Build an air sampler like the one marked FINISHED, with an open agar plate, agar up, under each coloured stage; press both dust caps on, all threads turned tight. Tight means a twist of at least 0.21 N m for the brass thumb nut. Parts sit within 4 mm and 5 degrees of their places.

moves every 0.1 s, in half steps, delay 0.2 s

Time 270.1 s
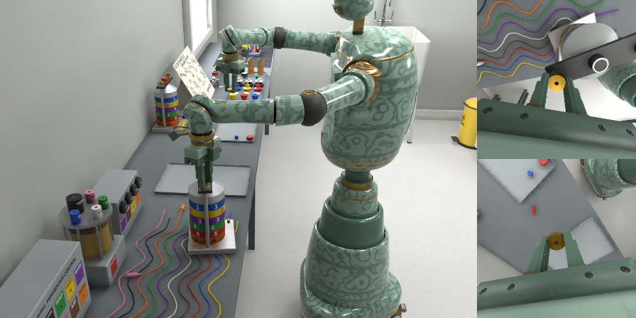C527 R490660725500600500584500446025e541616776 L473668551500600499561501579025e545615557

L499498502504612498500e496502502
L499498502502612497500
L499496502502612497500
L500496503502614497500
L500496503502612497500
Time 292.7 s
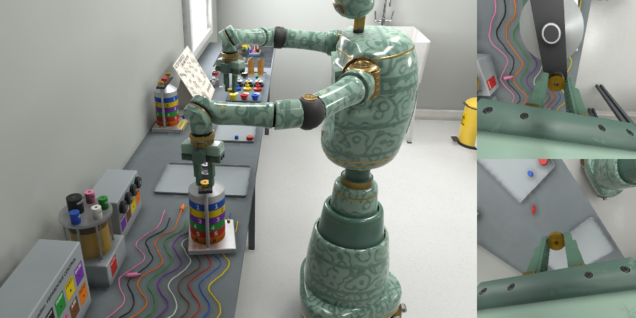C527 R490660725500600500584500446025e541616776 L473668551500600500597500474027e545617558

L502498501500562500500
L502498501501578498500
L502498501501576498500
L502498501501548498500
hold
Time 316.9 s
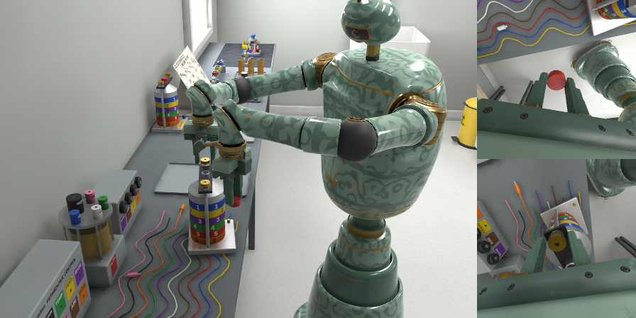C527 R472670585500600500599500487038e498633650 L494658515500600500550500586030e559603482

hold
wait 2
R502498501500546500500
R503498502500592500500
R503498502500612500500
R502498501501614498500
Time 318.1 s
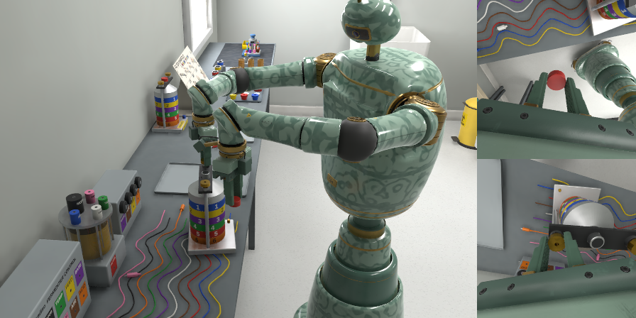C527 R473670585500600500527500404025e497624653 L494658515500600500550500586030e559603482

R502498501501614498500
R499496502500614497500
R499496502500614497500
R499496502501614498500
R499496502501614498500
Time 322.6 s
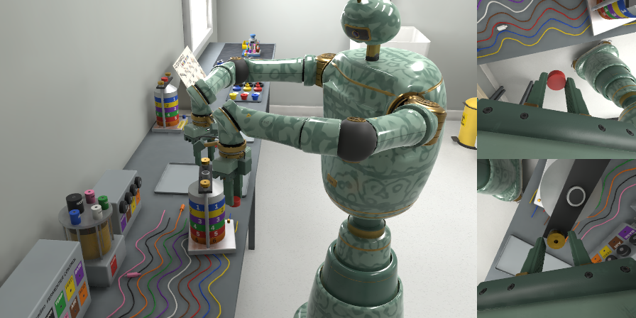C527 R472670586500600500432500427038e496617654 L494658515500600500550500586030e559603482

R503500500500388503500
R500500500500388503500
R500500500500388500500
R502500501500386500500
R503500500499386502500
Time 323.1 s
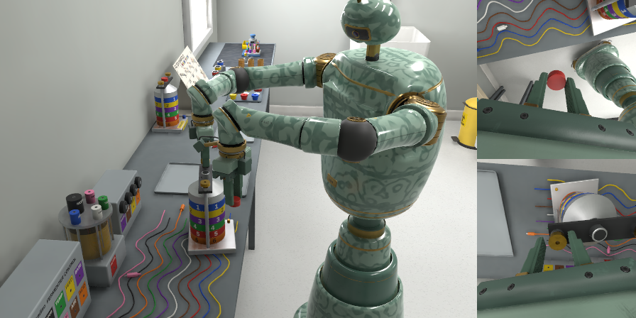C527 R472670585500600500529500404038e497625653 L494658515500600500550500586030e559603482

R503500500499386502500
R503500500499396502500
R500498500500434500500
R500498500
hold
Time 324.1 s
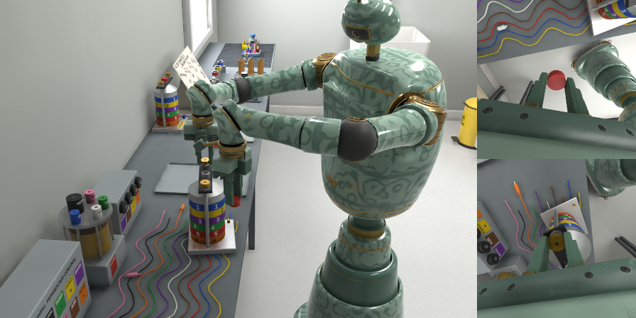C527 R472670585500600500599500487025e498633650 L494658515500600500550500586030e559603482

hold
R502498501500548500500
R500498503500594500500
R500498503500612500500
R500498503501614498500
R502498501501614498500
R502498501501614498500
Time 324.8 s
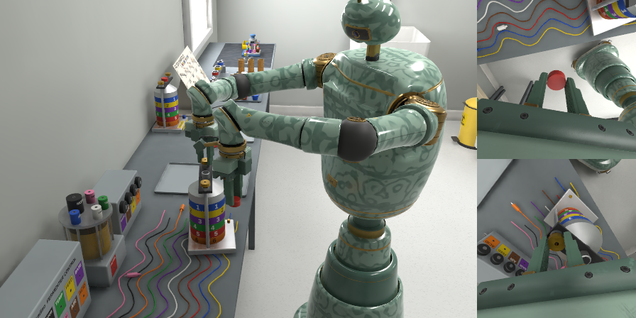C527 R473670585500600500578500438025e497629652 L494658515500600500550500586030e559603482

R502498501501614498500
R502498501501616498500
R500498503501614498500
R500498503501614498500
R500498503501614498500
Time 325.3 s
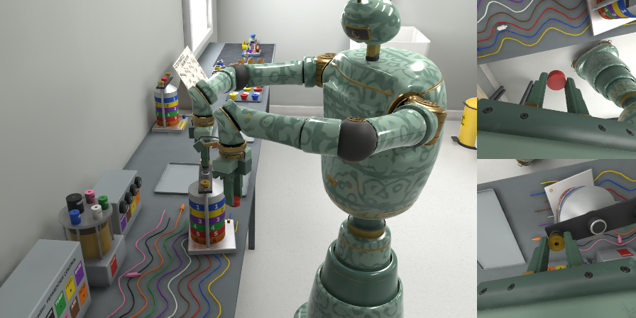C527 R473670585499600500486500401025e496621654 L494658515500600500550500586030e559603482

R500498503501616498500
R499498502500614497500
R499496502500614497500
R500496503501614496500
R500496503501614496500
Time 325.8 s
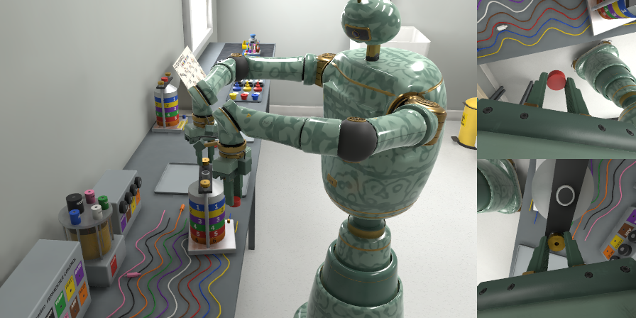C527 R473670585499600500407499463025e496613654 L494658514500600500550500586030e559603482

R500496503501614498500
R500496503501614498500
R500496503500614497500
R500496503500612497500
R500496503500614497500
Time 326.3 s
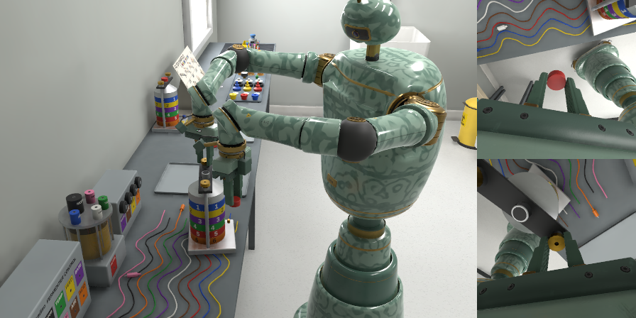C527 R472670585499600500421500562025e497605653 L494658515500600500550500586030e559603482

R500496503500614497500
R500496503500614497500
R500496503500614497500
R500496503500614497500
R500496503500606500500
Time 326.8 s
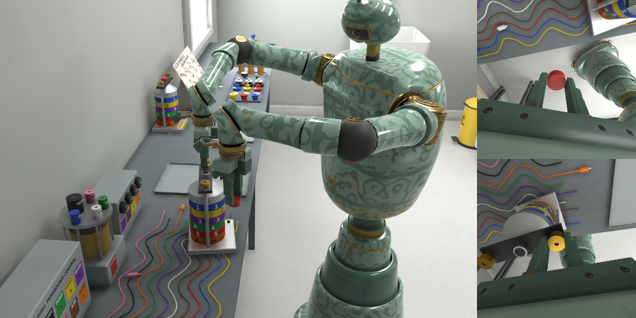C527 R472671586500600500513500599025e498597651 L494658515500600500550500586030e559603482

R500496503500566500500
R500496503500524500500
hold
hold
R500496503500500500513
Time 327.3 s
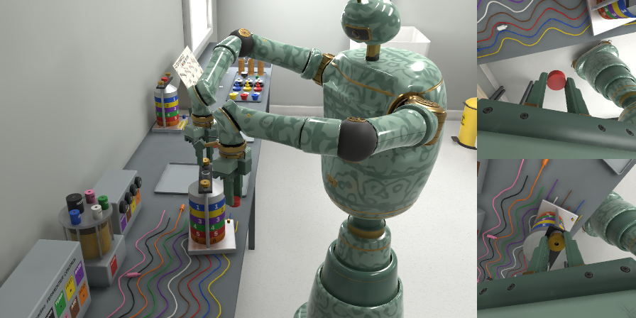C527 R472671586500600500575500566025e500592649 L494658515500600500550500586030e559603482

hold
hold
hold
R501500498500474500500
R501500498502430501500
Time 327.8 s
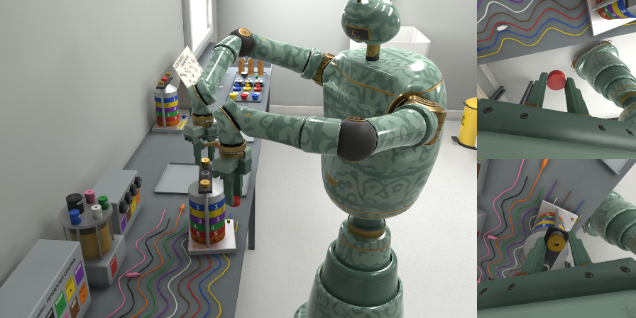C527 R472670586500600500576500565038e500591649 L494658515500600500550500586030e559603482

R502500501500398503500e491526508
R502498501499388502500
R502498501500386500500
R500500500502388501500
R500500500500388503500
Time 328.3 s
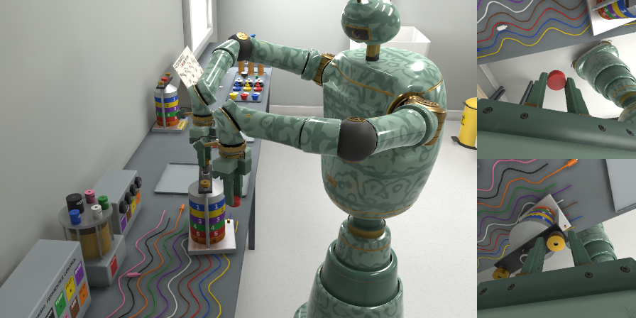C527 R472670586500600500521500598038e499596651 L494658515500600500550500586030e559603482

R502500501499388502500
R502500501500386500500
R502500501500388503500
R501500498500388503500
R501500498499388502500
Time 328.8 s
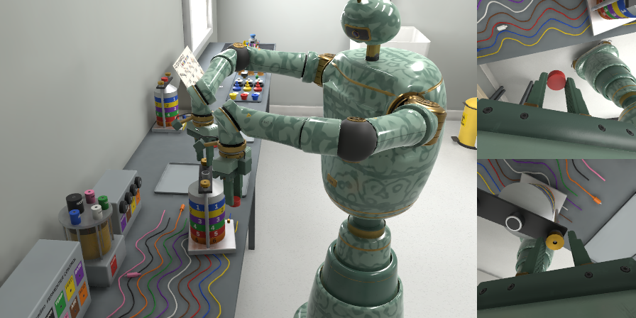C527 R472670586500600500426500567038e497606653 L494658515500600500550500586030e559603482

R503500500500388500500
R502498501502388501500
R502498501500386503500e500522503
R500500500499388502500
R500500500499388502500
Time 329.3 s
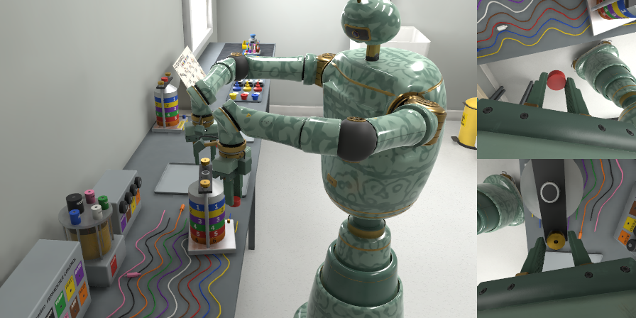C527 R472670586500600500405500470038e496614654 L494658515500600500550500586030e559603482

R503500500499388502500
R503500500500386503500
R502500501500386503500
R502500501500386500500
R500500500500388500500
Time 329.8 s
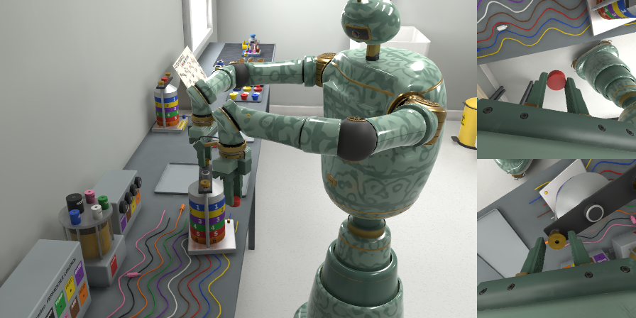C527 R472670585500600500478500402038e496621654 L494658515500600500550500586030e559603482

R501500498499388502500
R503500500499388502500
R503500500499388502500
R502500501499388502500
R500500500500412500500
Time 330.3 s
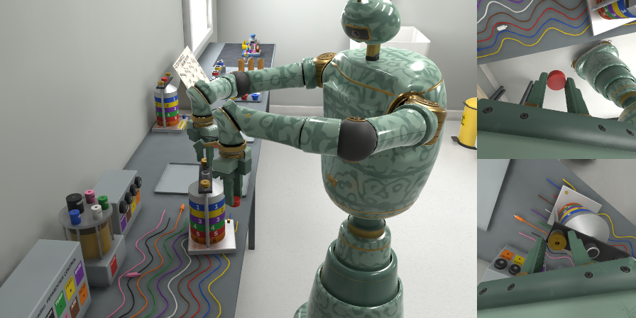C527 R472670585500600500573500432038e497629652 L494658515500600500550500586030e559603482

R500500500500456500500
hold
R502498501
R502498501500502500474
hold
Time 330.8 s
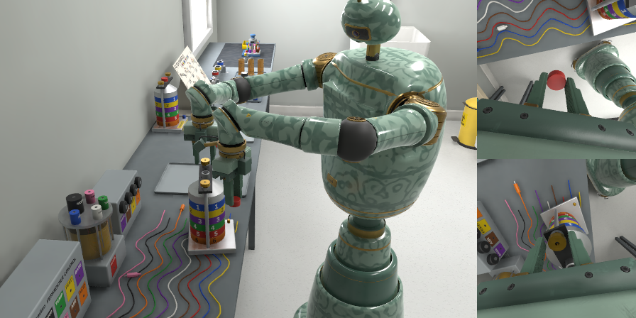C527 R472670585500600500599500487038e498633651 L494658515500600500550500586030e559603482

hold
hold
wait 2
R502498501502546501500
R500498503502592501500
R502498501500612500500
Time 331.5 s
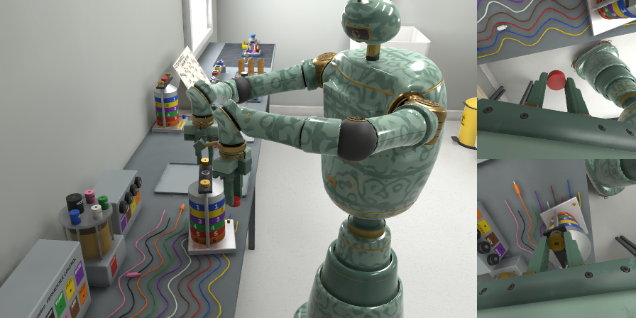C527 R472670585500600500599500486025e498633651 L494658515500600500550500586030e559603482

R502498501501614498500
R502498501501614498500
R502498501501612498500
R502498501501612498500
R502498501501614498500
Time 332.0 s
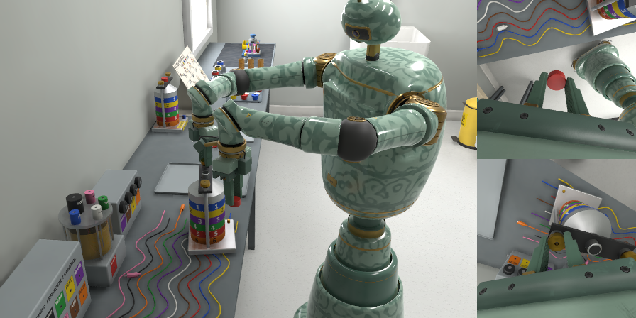C527 R473670585500600500546500411025e497625653 L494658515500600500550500586030e559603482

R502498501501614498500
R502498501501614498500
R502498501500612497500
R502498501500612497500
R500498503500612497500
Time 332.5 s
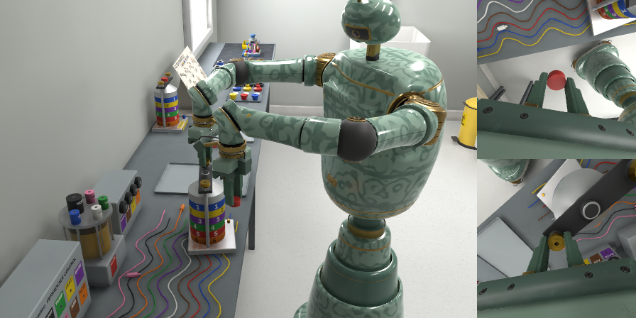C527 R473670585499600500446500416025e496617654 L494658515500600500550500586030e559603482

R500496503501612498500
R500496503502614497500
R499496502501612496500
R499496502500612497500
R499496502500614497500
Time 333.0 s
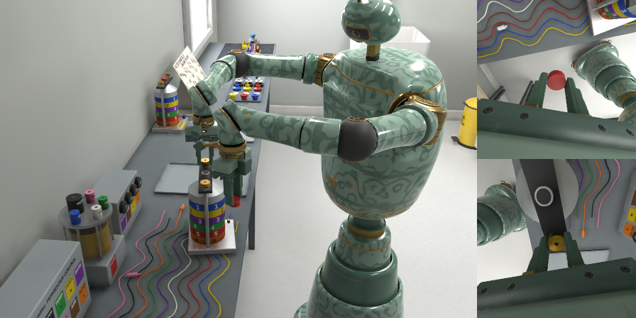C527 R472671585499600500400499504025e496610654 L494658514500600500550500586030e559603482

R500496503500614497500
R500496503500614497500
R500496503500612497500
R500496503500612497500
R500496503501612498500
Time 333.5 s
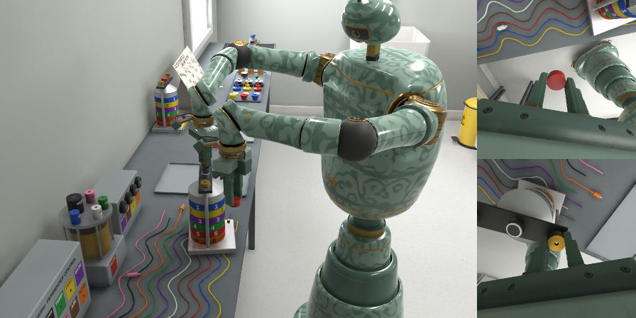C527 R472671585500600500453500589025e497602652 L494658514500600500550500586030e559603482

R500496503501612498500
R500496503500612500500
R500496503500606500500
R500496503500566500500
R500496503500524500500
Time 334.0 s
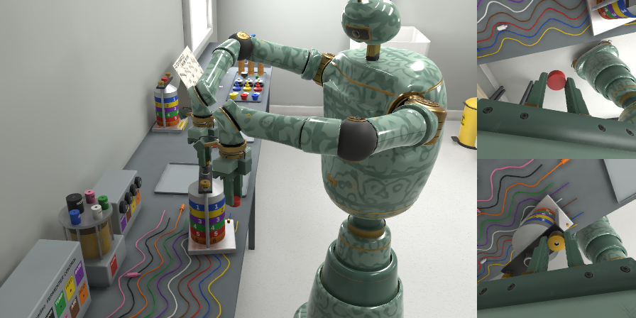C527 R472671586500600500553500585025e499594650 L494658515500600500550500586030e559603482

hold
hold
R500496503500498500513
hold
hold
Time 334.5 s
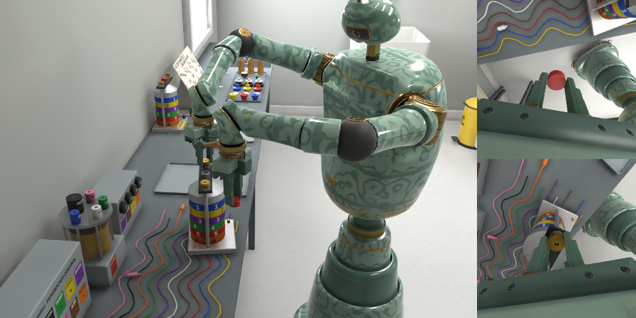C527 R472671586500600500576500565025e500591649 L494658514500600500550500586030e559603482

R501498498
R501498498500492500500
R503500500500454500500
R502500501500412500500
R502500501500390500500
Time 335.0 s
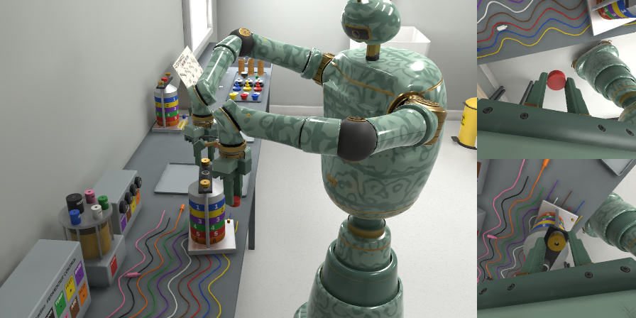C527 R472670586500600500574500567038e500591649 L494658515500600500550500586030e559603482

R500500500500388503500
R500500500500388503500
R503500500500388500500e495524506
R502500501500388500500
R500498500500388503500
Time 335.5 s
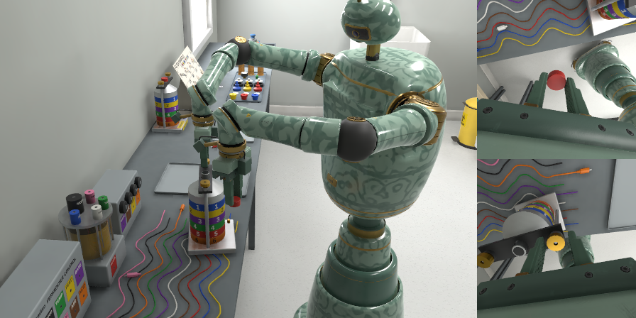C527 R472670586500600500490500599038e498600652 L494658515500600500550500586030e559603482

R500498500500388503500
R503500500499388502500
R503500500500388500500
R502500501500386503500
R500500500500386503500
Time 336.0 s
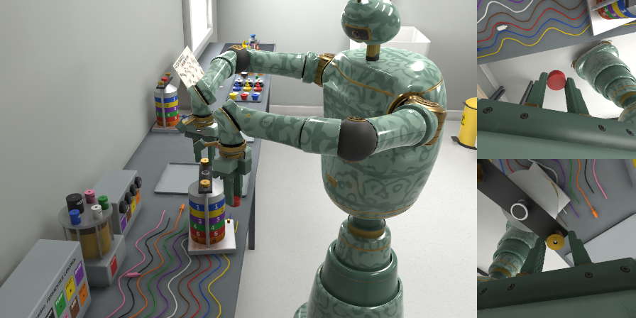C527 R472670586500600500409500541038e497607654 L494658515500600500550500586030e559603482

R502500501500386500500
R502500501500388500500
R500500500499388502500
R501500498499388502500
R503500500499388502500
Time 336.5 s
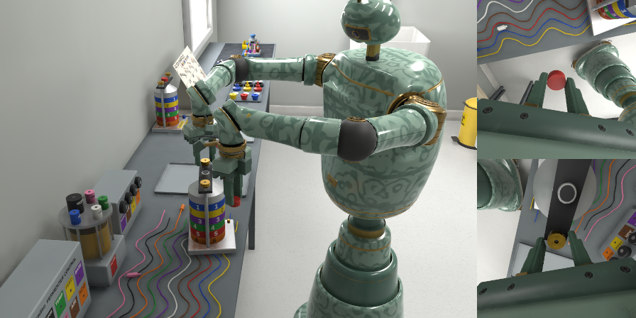C527 R472670586501600500419501442038e496616654 L494658515500600500550500586030e559603482

R503500500500386503500
R502500501500388503500
R500500500499388502500
R500498500499388502500
R503498500499386502500
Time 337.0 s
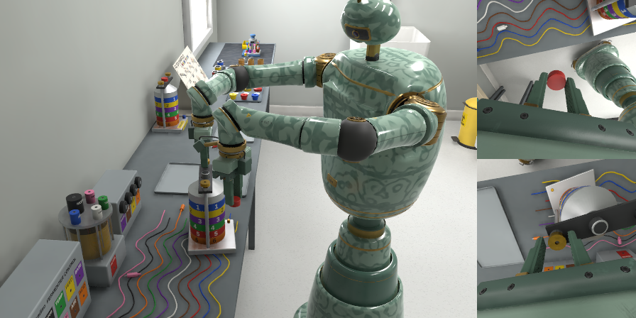C527 R472670585500600500509500400038e497624653 L494658515500600500550500586030e559603482

R503500500500386500500
R503500500500388500500
R500500500499396502500
R500500500499434502500
R502500501500476500500
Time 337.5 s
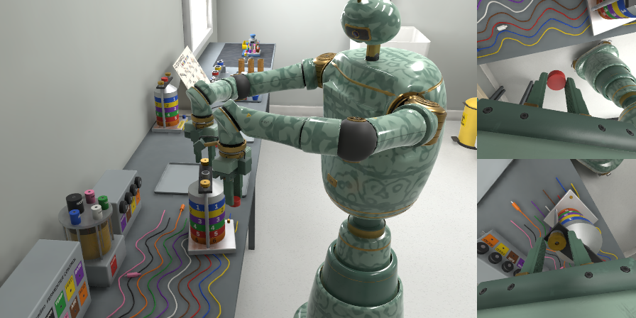C527 R472670585500600500591500458038e498631651 L494658515500600500550500586030e559603482

hold
R502500501500500500474
hold
R500498500
hold
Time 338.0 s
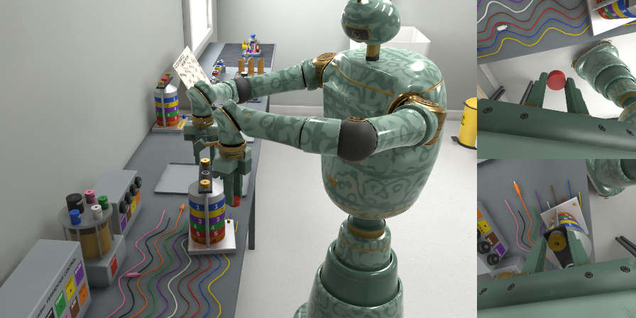C527 R472670585500600500599500487026e498633651 L494658515500600500550500586030e559603482

hold
hold
R502498501500542500500
R500498503500584500500
R502498501501602498500
R502498501501602498500
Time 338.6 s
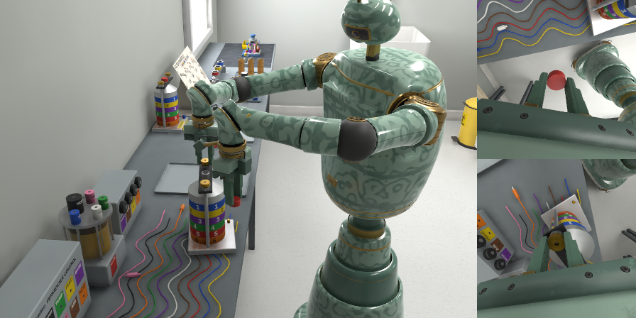C527 R472670585500600500594500467025e498632651 L494658515500600500550500586030e559603482

R502498501501602498500
R502498501501602498500
R502498501501602498500
R502498501501600498500
R502498501501602498500
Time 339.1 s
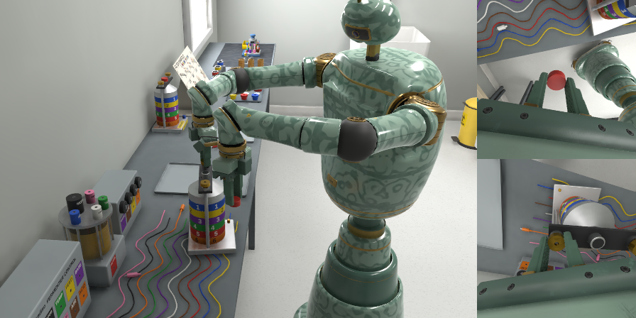C527 R473671585500600500529500404025e497625653 L494658515500600500550500586030e559603482

R502498501501602498500
R502498501501602498500
R502496501501602498500
R502496501500602497500
R500496500500602497500
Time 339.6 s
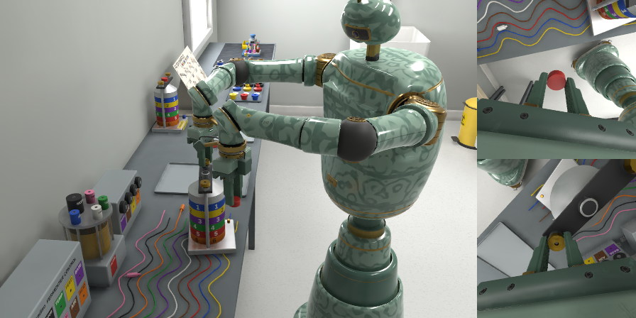C527 R473671585499600500440499420025e496618654 L494658515500600500550500586030e559603482

R500496500500602497500
R499496502501602498500
R500496503501602498500
R500496503500594497500
R500496503500560497500
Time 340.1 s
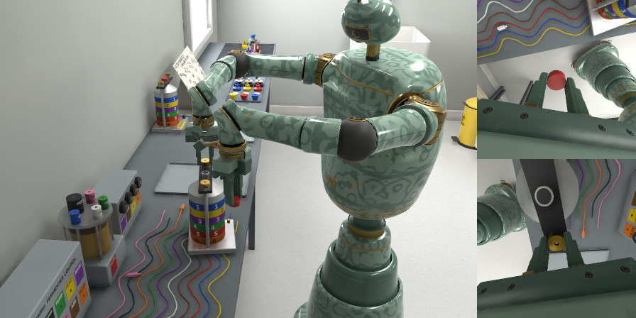C527 R472671585499600500400499502025e496611654 L494658515500600500550500586030e559603482

hold
hold
R502496501500502500500
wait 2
R500496503500534500500
R499496502501568498500
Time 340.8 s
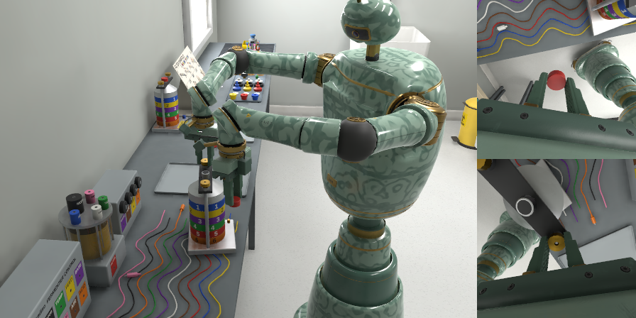C527 R472671585500600500407500537025e497607653 L494658515500600500550500586030e559603482

R499496502501582498500
R499496502498576499500
R499496502500550500500
hold
hold
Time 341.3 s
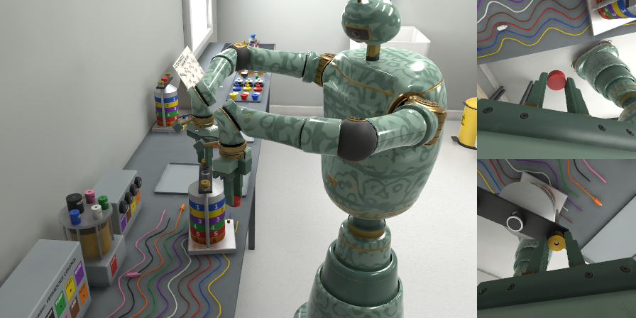C527 R472671585500600500436500577027e497604652 L494658515500600500550500586030e559603482

hold
R500498503500534500500
R500498503500566500500
R500498503500580500500
R499498502500576500500
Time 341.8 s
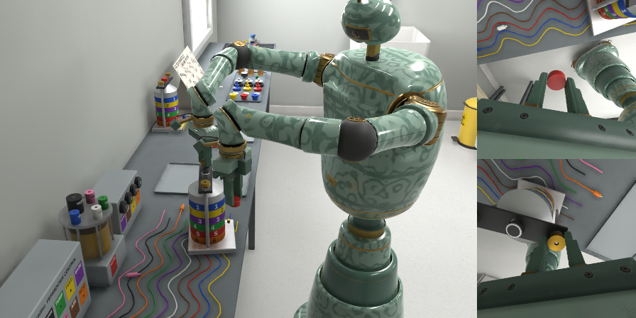C527 R472671585500600500451500587027e497602652 L494658515500600500550500586030e559603482

R499498502500548500500
hold
hold
hold
R502498501500502500516
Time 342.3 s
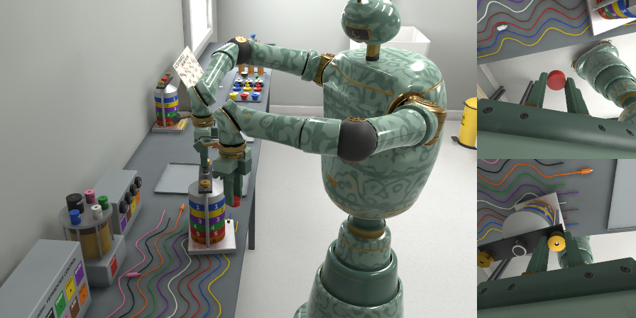C527 R472671586500600500498500600026e498598651 L494658515500600500550500586030e559603482

hold
R502498501500500500500
hold
R502492501
R500480503
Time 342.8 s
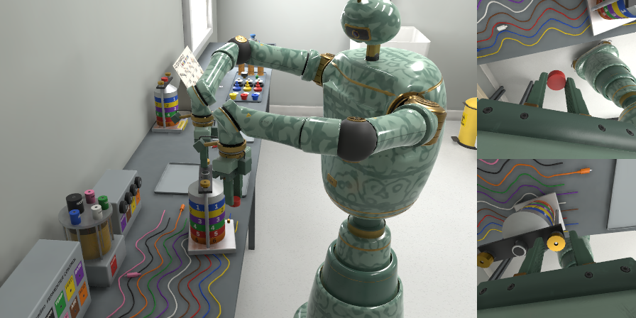C527 R472671586500600500499500600042e498598651 L494658515500600500550500586030e559603482

R497468515499502502488
R490458535500504503500
R482464559499506504500
R473482584501508506500
R467500602501510508500
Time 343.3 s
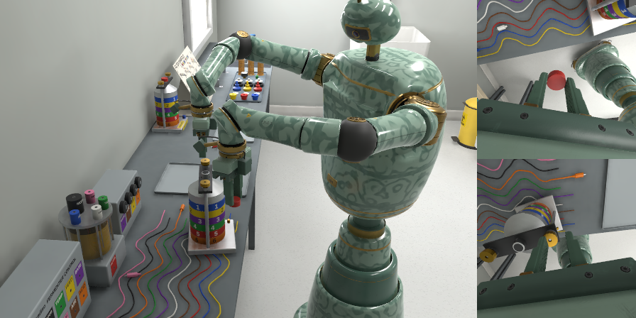C527 R470663590498600500501500600030e499595655 L494658515500600500550500586030e559603482

R465510606501510508500
R466518604501510508500
R465526601503514510500
R465532601503516510500
R465534601504514508500
